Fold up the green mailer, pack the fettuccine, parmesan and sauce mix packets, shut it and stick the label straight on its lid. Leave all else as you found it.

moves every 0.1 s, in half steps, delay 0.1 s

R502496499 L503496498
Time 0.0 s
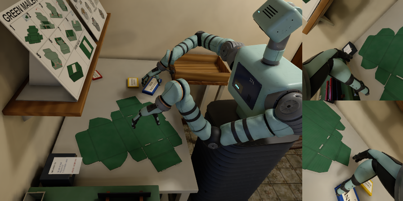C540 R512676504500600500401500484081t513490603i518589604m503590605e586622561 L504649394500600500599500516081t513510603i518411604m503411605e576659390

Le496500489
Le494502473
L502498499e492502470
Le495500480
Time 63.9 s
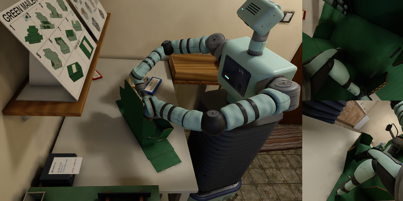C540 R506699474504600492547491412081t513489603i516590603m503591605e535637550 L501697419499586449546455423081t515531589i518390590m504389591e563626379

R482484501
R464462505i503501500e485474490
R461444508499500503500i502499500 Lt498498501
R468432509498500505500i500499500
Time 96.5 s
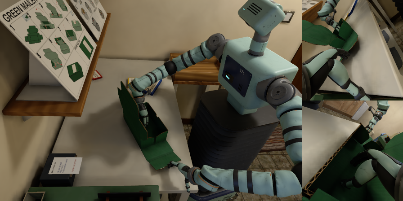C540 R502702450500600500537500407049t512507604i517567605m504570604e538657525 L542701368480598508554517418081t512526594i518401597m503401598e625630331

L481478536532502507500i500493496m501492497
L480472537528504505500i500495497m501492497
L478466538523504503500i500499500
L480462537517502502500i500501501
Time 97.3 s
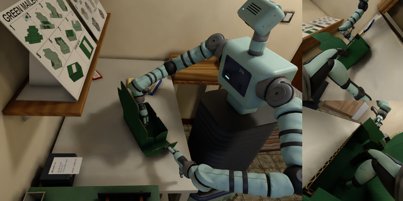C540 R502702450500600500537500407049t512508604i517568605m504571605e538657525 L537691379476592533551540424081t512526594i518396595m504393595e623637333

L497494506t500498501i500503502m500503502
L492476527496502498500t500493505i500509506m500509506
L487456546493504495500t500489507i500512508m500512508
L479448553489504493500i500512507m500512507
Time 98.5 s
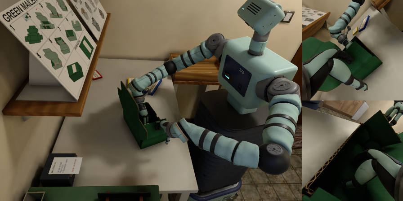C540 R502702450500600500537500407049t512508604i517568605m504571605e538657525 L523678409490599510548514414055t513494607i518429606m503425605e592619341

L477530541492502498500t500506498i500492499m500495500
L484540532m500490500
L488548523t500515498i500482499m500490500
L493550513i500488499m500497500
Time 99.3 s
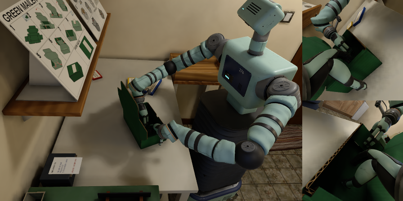C540 R502702450500600500537500407049t512508604i517568605m504571605e538657525 L519695416491599508548512413070t513501605i518417605m503419605e585629348

L498524492495490496500m500503501
L498514497496492498500
Li500502500
hold
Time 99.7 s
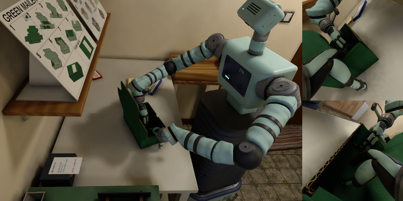C540 R502702450500600500537500407049t512508604i517569605m504571605e538657525 L518699415492600506554509416068t513501605i518420606m503420605e585631349

hold
Lt502488500
Lt503475500
Lt502475500
Lt502479499
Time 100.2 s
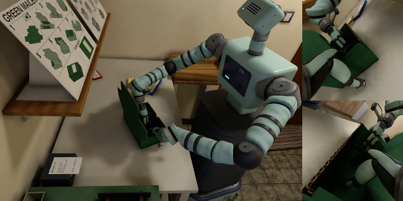C540 R502702450500600500537500407049t512508604i517569605m504571605e538657525 L518699415492600506554509416057t514490605i518421605m503420606e585631349

Lt502483498
hold
Lt501487497
Lt501480493
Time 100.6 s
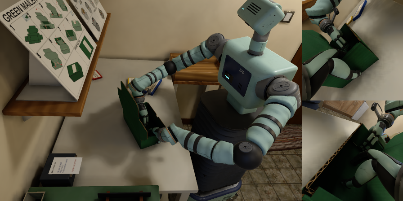C540 R502702450500600500537500407049t512508604i517568605m504571605e538657525 L519699415492600506554509416038t516471605i518421605m503420606e585631349

Lt501475491
Lt501475490
Lt500475489
Lt499479491
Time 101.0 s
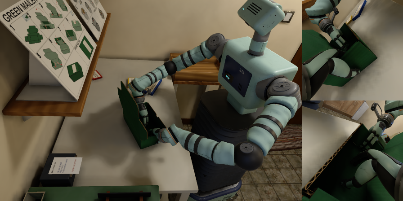C540 R502702450500600500537500407049t512507604i517568605m504570605e538657525 L519700414492600505554509416033t516465604i518421605m503420606e585631349

hold
hold
L497496506499500498500t499499499i500504501m500501500
L496498505t501487494i500513501m500506500
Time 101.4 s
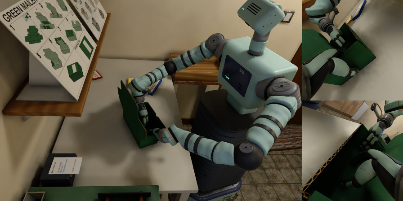C540 R502702450500600500537500407051t512505604i517566605m504570604e538657525 L519700414493600505554508416030t514462604i518421605m503420606e585631349

L498498504496500498500t503476486i499521500m500511499
L500498500t504470482i499521499m500511499
L498498501496500498500t504471482i500517498
L500498500496500498500
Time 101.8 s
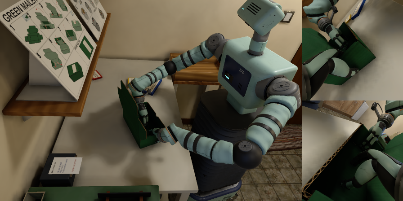C540 R502702450500600500537500407051t512505604i517567605m504570604e538657525 L519700414494600503554506416022t514461603i517427606m503425605e584630350

L500498500496500498500t504473483i500518498
L498496501t503473484m500508499
L499492503i499518498m500508499
L499492503497500499500t503473484
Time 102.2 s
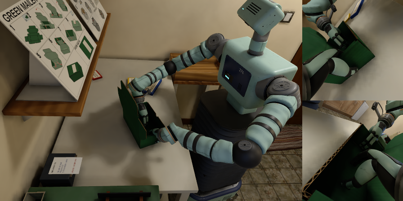C540 R502702450500600500537500407051t512505604i517567605m504570604e538657525 L519700413495600501554503416018t514458602i518430606m503427605e584629349

L499490503t503472484i500518497m501508499
L498488504499500498500t503471484i500517497m501507499
L498494504t504471483i500517496m500507499
L497500506t504472483i500513497m500506499
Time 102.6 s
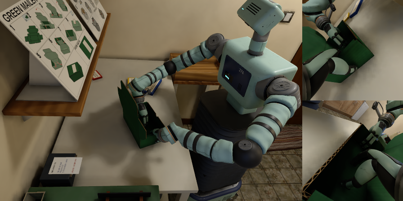C540 R502702450500600500537500407051t512505604i517566605m504570604e538657525 L520700412497600499554501416005t514454602i517438605m504435604e584629349

Lt504473483i500515496m500507499
Lm500506499
hold
hold
L497508506
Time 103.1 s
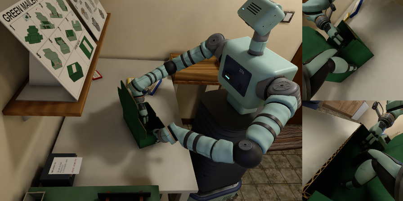C540 R502702450500600500537500407051t512505604i517566605m503570604e538657525 L520700412496600500554502416004t514454603i518438605m504436604e584629349

L497514506
L497518506t504474484
L497522506t504473483i499516496m500506499
L497526506
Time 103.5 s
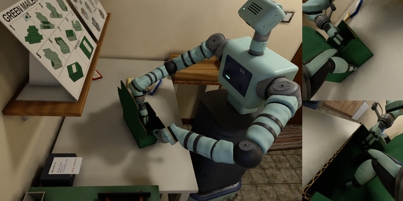C540 R502702450500600500537500407051t512505604i516566605m503570604e538657525 L520701412496600500554503416004t514454603i518439605m504436604e584630350

L498526505e493508508
L498526505
hold
hold
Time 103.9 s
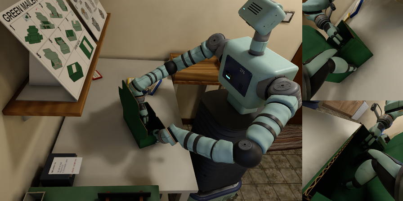C540 R502702450499600499537500407051t511505604i516566605m503570604e538657525 L520701413495600501554503416004t513455603i517440604m503437604e584630350

hold
hold
Rt501502501m500502501 L497518506t503479489i500511498m500503500
Rt501497501i501510501m500507501 L495514507t501494498i500503500m500501500
Rt501489500i501517501m500515501 L493508508499502498500t500501500i500499500m500499500
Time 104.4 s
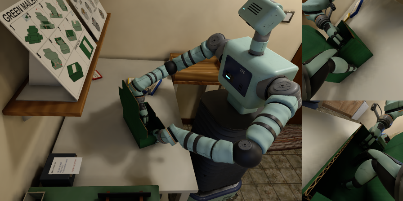C540 R502702450499600500537500407051t511505604i516566605m503570605e538657525 L519701413496600501554503416005t512456603i517440604m503437604e583630350

Rt501485499i501520501m500518501 L493502508500502500500i500498500m500498500
Rt501484498i501524498m500517500 L492496507t501500499i500497500m500497500
Rt501493498i501526495 L492488507t501499499i500497500m500497500
Ri502528493m500503499 L494466506500502500500t500505499i500493500m500493500
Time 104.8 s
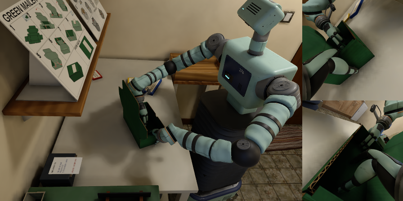C540 R501702451501600498537498407077t512490603i517570607m503589606e538658525 L518701414496600501553503415015t513464605i517438605m503435604e583630351

Ri502527492 L498442504t501512498i500488501m500488501
Ri501511496 L499432503503500501500t501527496i500483501m500484501
Rt500508503i499495503m500499502 L499432503t501534497i500482500m500483501
R504508500t500516504i499485506m500496502 L498434504501500502500t499528500i500482497m500482497
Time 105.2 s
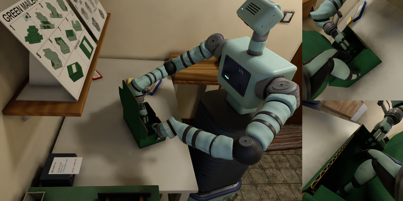C540 R502702450501600498537498407081t513488602i519598600m504589604e539658525 L518691415495600502553504415040t513476604i517425606m503423605e583624349

R504502500t500520505i499484506m500495503 L498440504t499520500i500483493m500484494
R503498501t500513503i500491503m500496502 L499462503502500499500t499512500i500487493m500485492
R503490501t500505501i500498501m500498501 Li500493495m500492495
R503462501t500498500i500501500 Li500498499m500497499
